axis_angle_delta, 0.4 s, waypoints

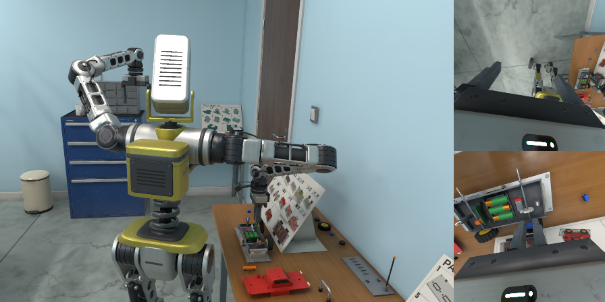R 261 -292 87, 0 0 -100, 94 35 0, 15. L 420 312 518, 0 0 -100, 0 -100 0, 110. Base. Camera -975 -392 721, 94 18 -27, 20 -98 4

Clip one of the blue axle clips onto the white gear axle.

right position: 0.1 0.0 -0.2; rotation: 0.00 -0.14 -0.99 0.8; gripper: 0.0
left position: 0.0 0.1 0.0
base: 0.0 0.0 0.0
